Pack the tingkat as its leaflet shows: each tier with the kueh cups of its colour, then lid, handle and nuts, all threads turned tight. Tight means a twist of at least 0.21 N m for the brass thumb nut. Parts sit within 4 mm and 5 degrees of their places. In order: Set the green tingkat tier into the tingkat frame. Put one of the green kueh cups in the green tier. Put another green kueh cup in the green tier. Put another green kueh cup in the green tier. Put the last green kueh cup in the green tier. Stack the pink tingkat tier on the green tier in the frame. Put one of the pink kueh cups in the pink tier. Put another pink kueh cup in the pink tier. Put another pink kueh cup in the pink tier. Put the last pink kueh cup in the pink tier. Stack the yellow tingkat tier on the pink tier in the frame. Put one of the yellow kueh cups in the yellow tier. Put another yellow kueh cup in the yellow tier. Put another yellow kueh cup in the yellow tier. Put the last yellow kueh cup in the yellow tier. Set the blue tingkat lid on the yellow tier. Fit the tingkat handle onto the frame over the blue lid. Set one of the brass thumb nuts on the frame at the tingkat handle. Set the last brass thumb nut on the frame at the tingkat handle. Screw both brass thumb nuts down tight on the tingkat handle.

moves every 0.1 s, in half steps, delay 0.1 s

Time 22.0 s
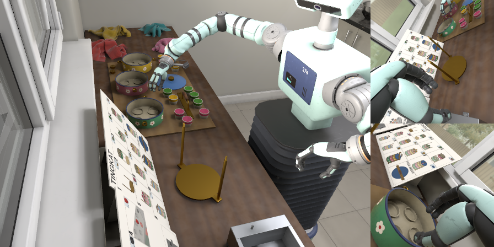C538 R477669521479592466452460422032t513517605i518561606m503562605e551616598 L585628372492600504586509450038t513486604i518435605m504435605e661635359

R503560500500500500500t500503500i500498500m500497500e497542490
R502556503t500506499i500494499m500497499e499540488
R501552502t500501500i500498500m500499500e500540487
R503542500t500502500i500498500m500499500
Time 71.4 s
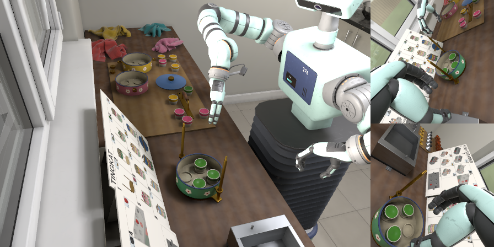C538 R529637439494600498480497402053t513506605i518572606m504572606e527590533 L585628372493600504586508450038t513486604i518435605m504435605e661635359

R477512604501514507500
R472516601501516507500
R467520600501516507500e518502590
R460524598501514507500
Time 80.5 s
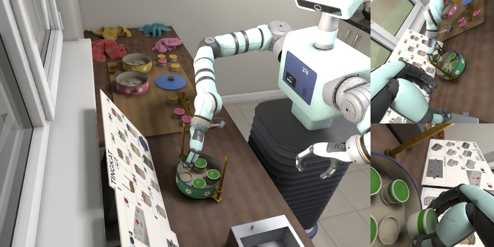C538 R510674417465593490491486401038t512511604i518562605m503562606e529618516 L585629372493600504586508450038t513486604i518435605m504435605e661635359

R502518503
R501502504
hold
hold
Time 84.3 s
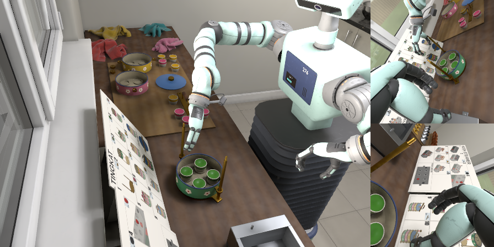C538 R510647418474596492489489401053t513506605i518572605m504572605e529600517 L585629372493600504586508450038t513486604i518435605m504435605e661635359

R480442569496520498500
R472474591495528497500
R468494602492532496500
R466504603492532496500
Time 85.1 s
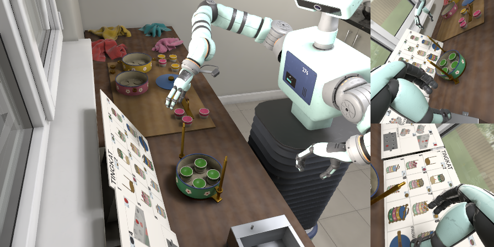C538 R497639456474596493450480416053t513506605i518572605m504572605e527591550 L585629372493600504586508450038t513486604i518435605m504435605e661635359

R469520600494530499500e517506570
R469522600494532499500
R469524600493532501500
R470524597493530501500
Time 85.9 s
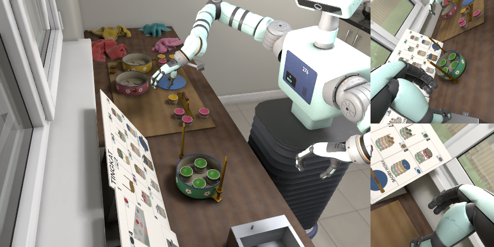C538 R483650499471595495418472450053t513506605i518572605m504572605e538597581 L585628372493600504586508450038t513486604i518435605m504435605e661635359

R470524597494530502500
R471524596494530505500
R470524597494530505500
R470524597494530505500
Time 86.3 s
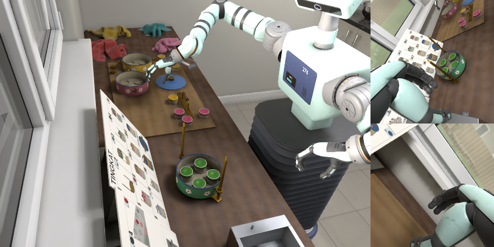C538 R476656521467594497410468472053t513506605i518572605m504572605e545599591 L585628372493600504586508450038t513486604i518435605m504435605e661635359

R470524597495530507500
R471526596497530505500e516506518
R471526596497530505500e514504512
R470524595497530505500
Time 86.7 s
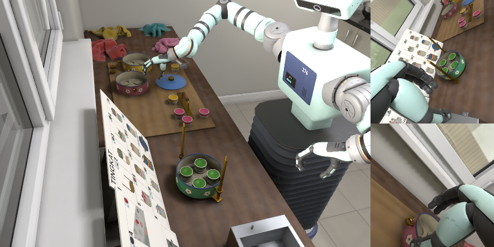C538 R470662543464593501407464494053t513506605i518572605m504572605e551601597 L585629372493600504586508450038t513486604i518435605m504435605e661635359

R474524584497526505500
R482530570497522505500
R489530544498514504500
R494528518
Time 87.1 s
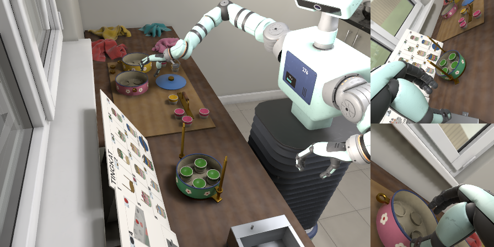C538 R464668560461592505409460512053t513506605i518572605m504572605e553604599 L585628372493600504586508450038t513486604i518435605m504435605e661635359

R498516504501502502500
hold
hold
hold
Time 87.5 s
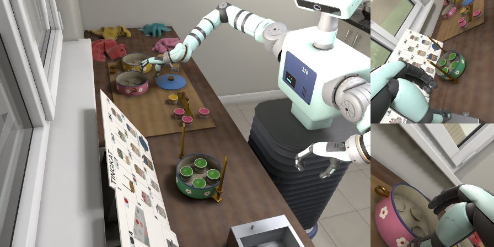C538 R463672561460592506409460513053t513506605i518572605m504572605e552606599 L585628372493600504586508450038t513486604i518435605m504435605e661635359

hold
R503498500
R503508500t500505500i500495500m500494500
R501524502t500511500i500489500m500489500
R501542502499500498500t500511500i500488500m500488500
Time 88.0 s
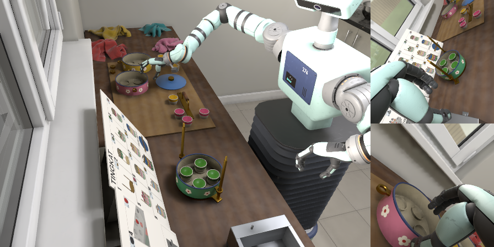C538 R464674561460592506409460513048t513508605i518570606m504569605e552607599 L585628372493600504586508450038t513486604i518435605m504435605e661635359

R503556500t500510500i500495500m500495500
R503556500t500504500i500495500m500496500
R501546502t500501500i500499500m499500500e487526487
R501528502t500503499i499495499m500497500
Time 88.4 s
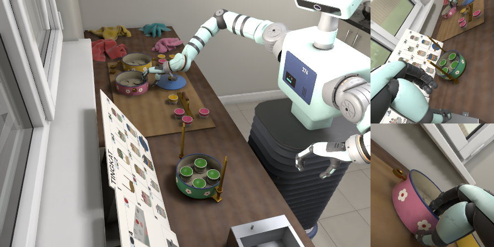C538 R464686561461592506409461513029t513519605i518560606m504560605e550614597 L585628372493600504586508450038t513486604i518435605m504435605e661635359

R502510499t500501500i500499500m500499500
Rt500505499i500496499m500498499
Rt499500500i500501500m500499500
Rt500499500
hold
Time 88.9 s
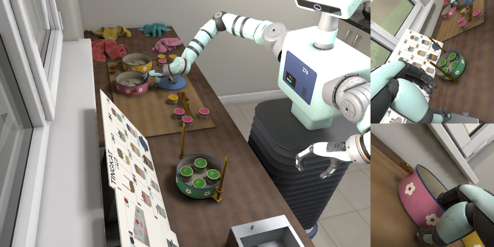C538 R464688561461592506409460513024t513521604i518558605m503558605e549616596 L585628372493600504586508450038t513486604i518435605m504435605e661635359

Rt500499500m500501500
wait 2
Rt500506501i500496501m500496501
Rt502514497
Rt502515496m500495500
Rt502516495i500495499m500495499
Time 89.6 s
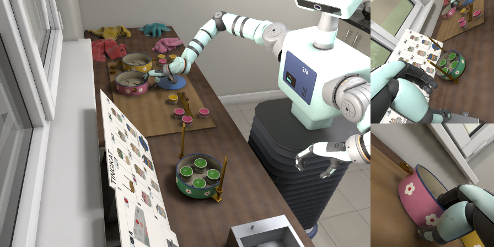C538 R464688561461592506409460513015t514528604i518556606m503556606e549616596 L585628372493600504586508450038t513486604i518435605m504435605e661635359

Rt502512496i500495499
Rt502510497
Rt502509497
Rt501509497i500496500
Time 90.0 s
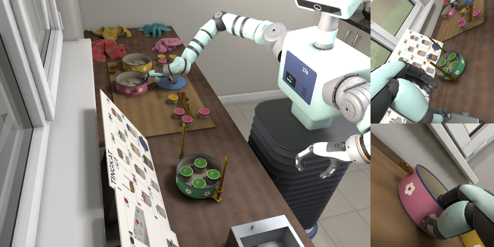C538 R464688561461592506409460513000t516541600i518552605m503552605e549616596 L585628372493600504586508450038t513486604i518435605m504435605e661635359

Rt500510495m500499500
Rt500510495m500498500
Ri500493499m500497500
Ri500493498m500496499
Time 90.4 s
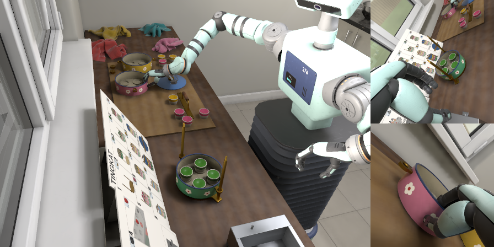C538 R464688561461592505409461513000t515542600i518553606m503552606e549615596 L585628372493600504586508450038t513486604i518435605m504435605e661635359

R503494500t501510495m500495498
R503482500
R502464499
R502444499
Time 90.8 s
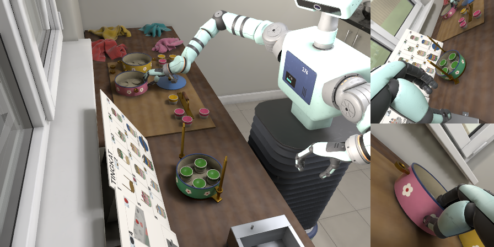C538 R464686561461592506409461513000t515542600i518551606m503552606e549615596 L585628372493600504586508450038t513486604i518435605m504435605e661635359

R504426499501500502500
R508410491m500499499
R513402477500498503500
R525412450500494503500m501498498e507462502
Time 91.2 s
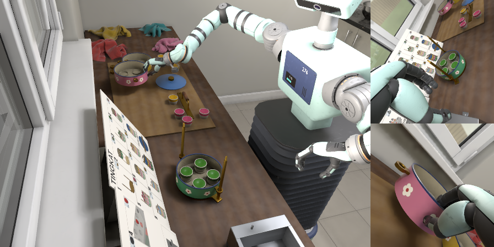C538 R465670559461592506409461513000t515542600i518551606m503552606e552607599 L585628372493600504586508450038t513486604i518435605m504435605e661635359

R534430427501492502500m501497498e494472492
R540448415501492502500m501496498e483484485
R544458407500492500500m500494498
R547460407500492500500
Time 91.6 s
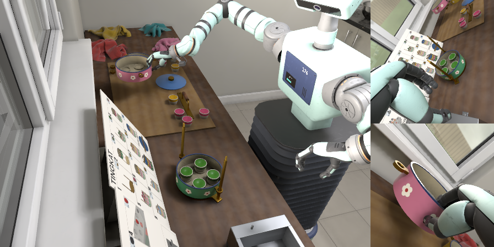C538 R472657543460592504409460508000t515542600i518551606m504553605e552600598 L585629372493600504586508450038t513486604i518435605m504435605e661635359

R548460406500492503500
R550462408498492501500
R551462409500492500500
R552462411500492500500
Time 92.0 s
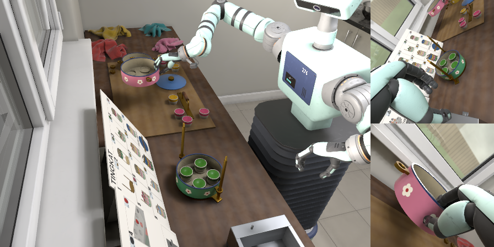C538 R482649522460592502408460503000t515542600i518551606m504552605e545600592 L585628372493600504586508450038t513486604i518435605m504435605e661635359

R554462410498492501500e460492445
R555460411500492503500e459486435
R557460414500492503500e462484428
R560462415500492500500
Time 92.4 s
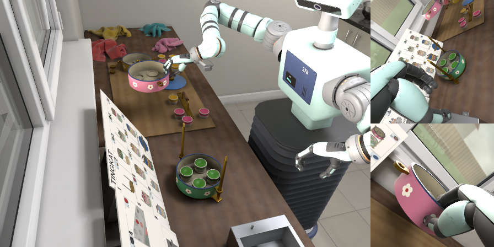C538 R494641502460592499408460497000t515542600i518551606m504552605e536598579 L585628372493600504586508450038t513486604i518435605m504435605e661635359

R559464416500492500500
R559464416498492501500
R560466415498492501500
R561470412498492501500
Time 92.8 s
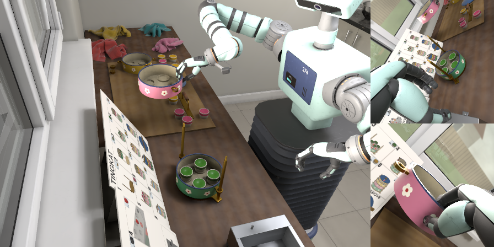C538 R506634482460592497409460492000t515542600i518551606m504552605e529594561 L585629372493600504586508450038t513486604i518435605m504435605e661635359

R561476412498492501500
R559480413500492500500
R558486412500490500500
R556490410498490501500
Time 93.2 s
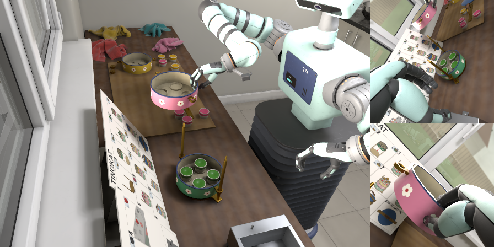C538 R519629462461592495409461486000t515542600i518551606m504552605e528587538 L585629372493600504586508450038t513486604i518435605m504435605e661635359

R556492410498492501500
R556494410498492501500
R556496410498490501500e531508410
R553496412498490501500e531518417
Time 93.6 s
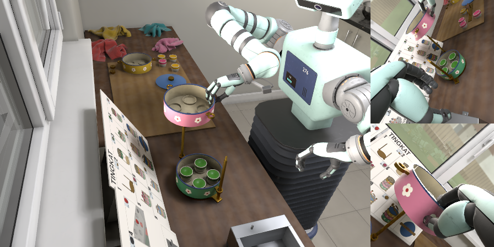C538 R531629441461592493410461480000t515542600i518551606m504552605e533583516 L585629372493600504586508450038t513486604i518435605m504435605e661635359

R550498418497492502500e535522422
R541508435497492502500
R530522454m499499500
R517528476
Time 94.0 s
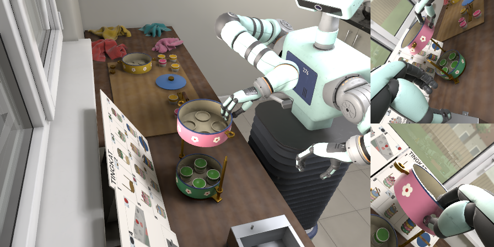C538 R541631424461592491412460475000t515542600i518551606m504552605e541587499 L585629372493600504586508450038t513486604i518435605m504435605e661635359

R505526493m499498499
R501512502498498501500m500496498
R501500504m500494497
Rm501492497
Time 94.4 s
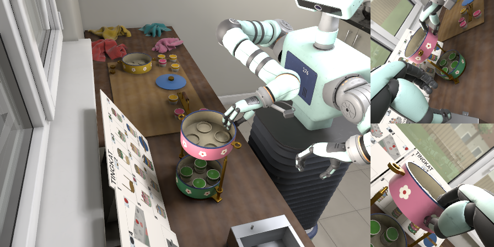C538 R542636421462592490412460475000t513542600i518551606m503553606e542590495 L585629372493600504586508450038t513486604i518435605m504435605e661635359

R502496503
hold
hold
hold
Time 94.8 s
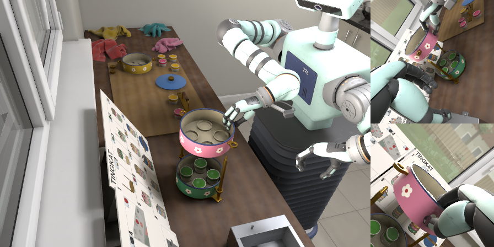C538 R542636421462592490412460475000t514542600i518551606m503552606e542591495 L585629372493600504586508450038t513486604i518435605m504435605e661635359

hold
hold
R502498506498504501500
R501502504498508501500
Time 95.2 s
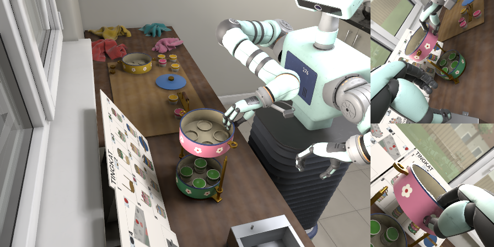C538 R542636421462592490412460475000t514542600i518551606m504552606e542591495 L585629372493600504586508450038t513486604i518435605m504435605e661635359

R502508503500512503500
R502514503500514503500
R502522503498512501500
R502526503498510501500
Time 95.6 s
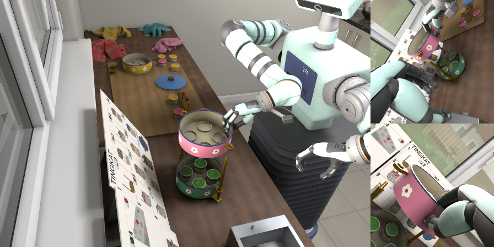C538 R542640422460592493410460483000t514542600i518551606m504552606e545590492 L585629372493600504586508450038t513486604i518435605m504435605e661635359

R502524503
R501516504
R501508504
R502500503
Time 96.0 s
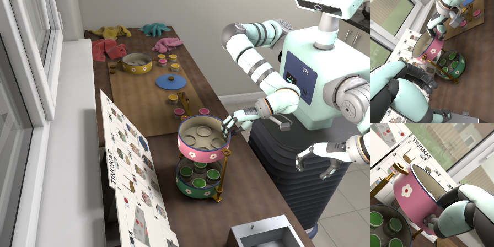C538 R542645422460592494409460486000t514542601i518551606m504552606e546592490 L585629372493600504586508450038t513486604i518435605m504435605e661635359

hold
hold
R503506500
R503516500
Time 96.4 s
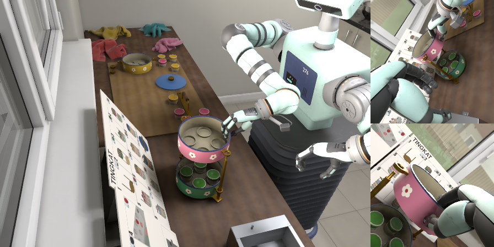C538 R542646422460592494409460486000t514542600i518551606m504552606e546593490 L585629372493600504586508450038t513486604i518435605m504435605e661635359

R504522502e498526497
R502524503
R502526503
R502528503
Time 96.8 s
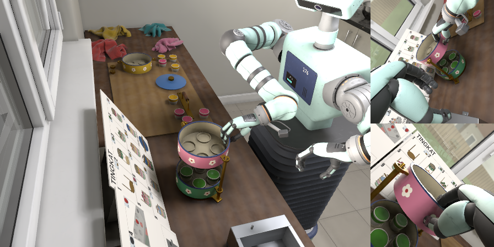C538 R542652421460592494409460486000t514542601i518551606m504551606e545597489 L585629372493600504586508450038t513486604i518435605m504435605e661635359

R502538503497498502500
R501548502
R502556503496500501500e502554493
R502560503494500502500e497574502
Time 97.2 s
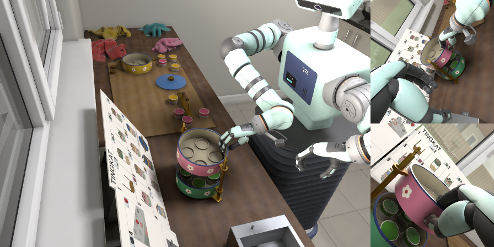C538 R542662421460591493410459486000t514542600i518551606m504552606e546603488 L585628372493600504586508450038t513486604i518435605m504435605e661635359

R501550502495500504500e498576507
R502536503497500502500e501564507
R502526503e502548509
R502518503e504534505
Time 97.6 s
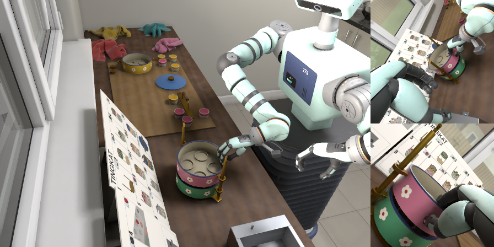C538 R542673421459591491410458487000t514541601i518551606m504551606e545618489 L585629372493600504586508450038t513486604i518435605m504435605e661635359

R502508503
hold
R502496503498500501500
hold
hold
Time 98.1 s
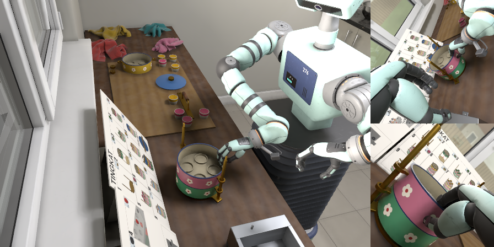C538 R542675421459591490410458488000t514541601i518551606m504551606e545623490 L585629372493600504586508450038t513486604i518435605m504435605e661635359

R501498502500500500500t501508496i500496499m500500499
Rt500503499i500499500m500500499e502516503
Rt500499500i500501500m500501500
R501496504t500498500i500501500e501518504
Rt500498500i500501500m500501500e501516502
